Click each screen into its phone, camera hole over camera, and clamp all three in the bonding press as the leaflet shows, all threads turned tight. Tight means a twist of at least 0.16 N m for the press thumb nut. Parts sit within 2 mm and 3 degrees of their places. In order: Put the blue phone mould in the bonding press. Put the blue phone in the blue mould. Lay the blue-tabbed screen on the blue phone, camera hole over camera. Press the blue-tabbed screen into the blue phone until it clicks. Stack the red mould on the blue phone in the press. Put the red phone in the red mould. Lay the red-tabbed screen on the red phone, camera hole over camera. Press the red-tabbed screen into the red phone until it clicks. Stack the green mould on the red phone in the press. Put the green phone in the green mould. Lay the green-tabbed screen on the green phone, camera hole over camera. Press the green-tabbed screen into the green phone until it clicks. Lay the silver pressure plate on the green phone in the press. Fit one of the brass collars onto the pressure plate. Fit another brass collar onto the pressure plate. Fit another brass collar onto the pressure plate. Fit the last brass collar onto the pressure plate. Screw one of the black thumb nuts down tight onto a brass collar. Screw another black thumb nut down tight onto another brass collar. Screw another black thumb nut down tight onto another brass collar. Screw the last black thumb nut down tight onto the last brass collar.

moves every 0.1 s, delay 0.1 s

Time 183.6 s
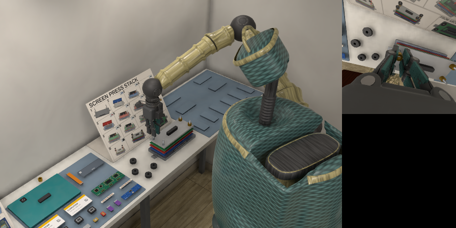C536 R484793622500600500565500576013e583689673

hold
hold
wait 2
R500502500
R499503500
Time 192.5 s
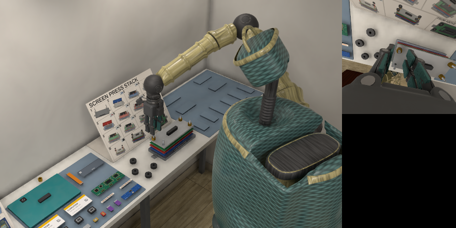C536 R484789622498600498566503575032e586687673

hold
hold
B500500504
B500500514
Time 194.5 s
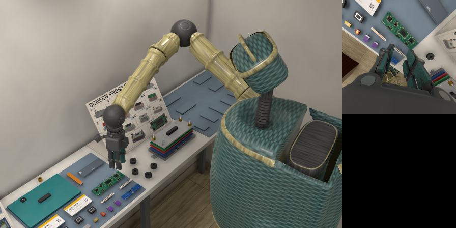C536 R448789565499600497526503596032e518687656

R497500500500497500500
R493501501500494499500
R486503501501488498500
R479505502501482498500
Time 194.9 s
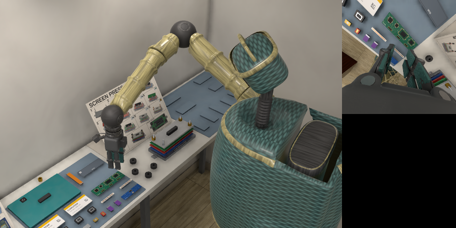C536 R446789566500600497520503598032e517688656

R472506503502476497500
R466507504502470497500
R458508504502463496500
R453509504503459496500
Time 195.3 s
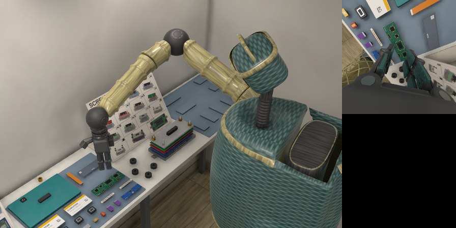C536 R430792567506600501472500596032e507698650

R450510504503457496500
R450510504504456497500
R449510505504455498500
R449509505505455498500
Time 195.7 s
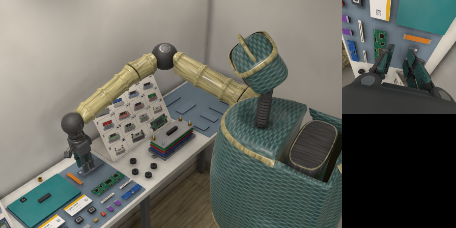C536 R411796569508599510424500565032e497706641

R449509505505455499500
R449510504506455501500
R448510505506456502500
R448509505506456503500
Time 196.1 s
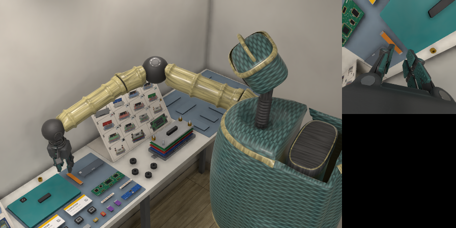C536 R386801572499598521400499496032e486717624

R450509505505457503500
R454509504505460503500
R460507504505465503500
R467507503504471503500
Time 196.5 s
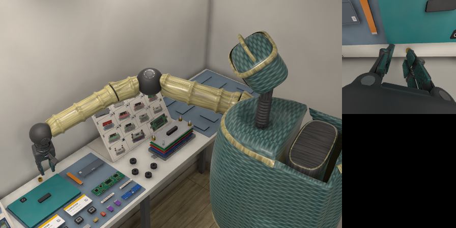C536 R366805574484596522419500441032e481725615

R476511503503480503500
R485515501502487502500
R493512500
R497507500500498501500
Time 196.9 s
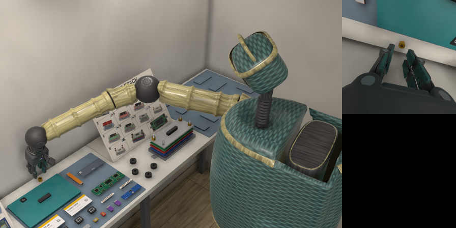C536 R359810574478595520434501425032e480729612

R500503500500499501500
hold
hold
hold
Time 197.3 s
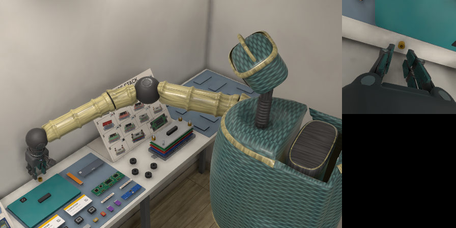C536 R359811574477595520435500424032e480730612

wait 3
R500505500
R500510500
R500513500
R500512500
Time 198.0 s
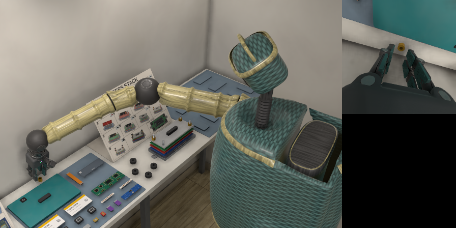C536 R359814574477595520435500424032e480732611

R501509500
R501506500
R500503500
hold
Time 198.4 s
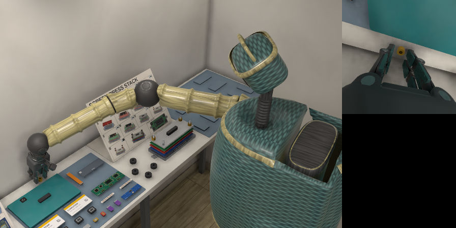C536 R359817574477595520435500424032e479734611

hold
R500499500500501500475
hold
hold
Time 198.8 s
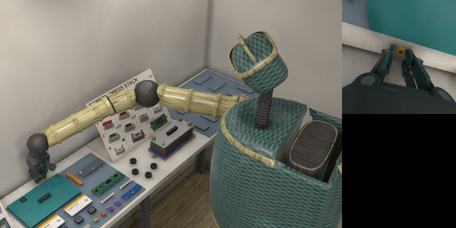C536 R359817574477595520434500425018e479734611

hold
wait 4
R501494500
R503487500
R510481503500503500500
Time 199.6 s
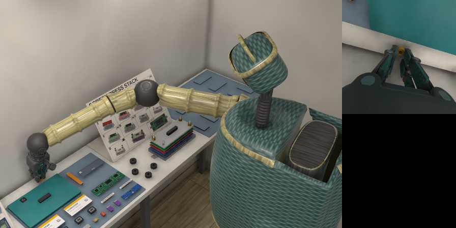C536 R359816574477595520434500425018e479734611

R519479506500506500500
R531482510500510500500
R542488512500514500500
R548491514500516499500
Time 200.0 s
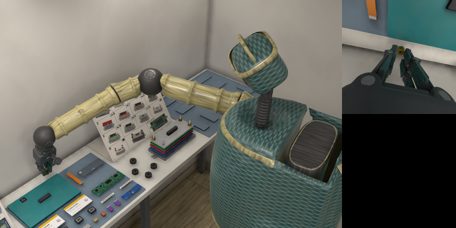C536 R369808577478595523426499433018e483725619

R550492515499516499500
R551492515499517499500
R552492516500517498500
R551491515500517498500
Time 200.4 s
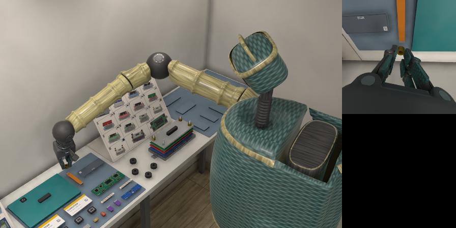C536 R394804585485595528411499455018e494712638

R551492515500517498500
R551492515500518499500
R552492515500518499500
R552491515500517499500
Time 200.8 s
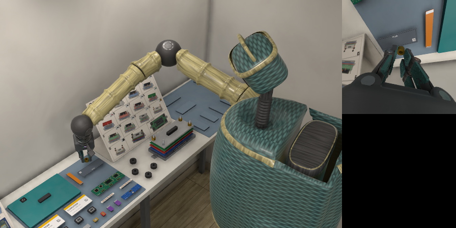C536 R416801591492595530402499479018e504704649

R551491515500517499500
R551492515499517498500e526489525
R551492515499517498500e527491525
R552492515500517499500e529490524
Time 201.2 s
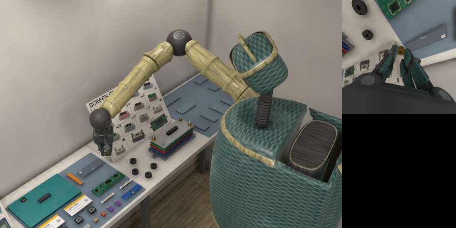C536 R438797598501595531400499504018e516698660

R552492514500517499500
R551491514500517499500
R551491514500517499500
R551492515500517499500
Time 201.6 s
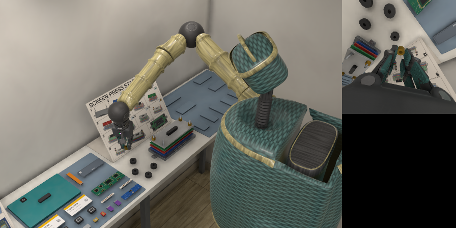C536 R460794604508595530404499528018e530693670

R552492515500517498500
R551491514500517499500e537494521
R551492514500517499500e540495522
R548493514500516499500e539496519
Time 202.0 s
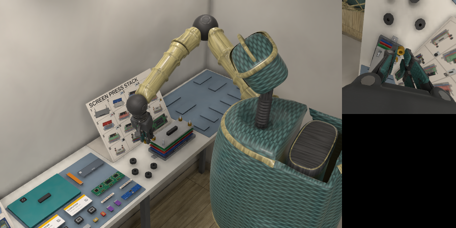C536 R482790610515595527414499551018e547689679

R543494512500515499500e536497516
R532497508500511499500e526500512
R521502505500507499500
R510506503500504499500
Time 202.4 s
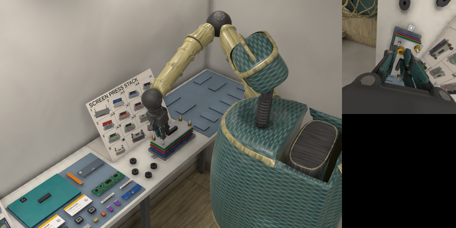C536 R497789614519595524424499565018e559689685

R504506501500502499500
R501503500
hold
hold
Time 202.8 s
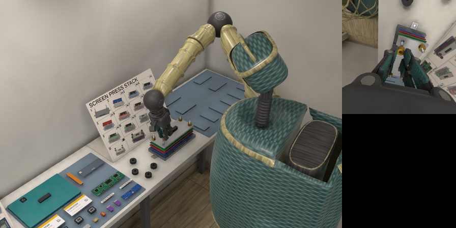C536 R498791615521595523425500566018e559690685

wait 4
R498502498
R497505498
R498506499
R499505500
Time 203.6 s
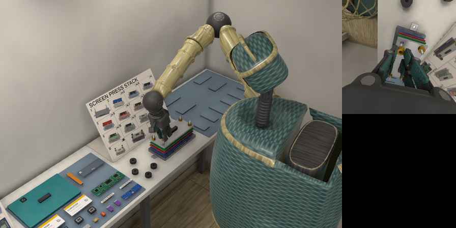C536 R497792614521595523425500566018e558690685

R500504500
R500503500
R500502500
hold
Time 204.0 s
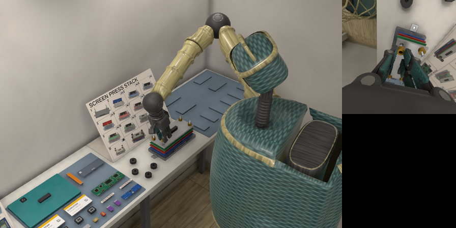C536 R497794614521595523425500566018e557691685

hold
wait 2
R500504499
R500508499
R500510500
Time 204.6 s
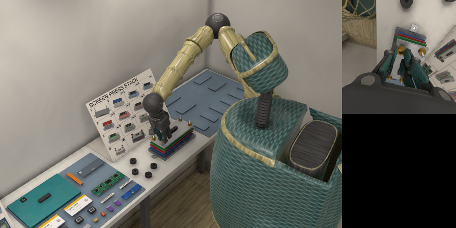C536 R497796614521595523425500566018e556692685

R500511500
R500509499
R500508500
R500502500
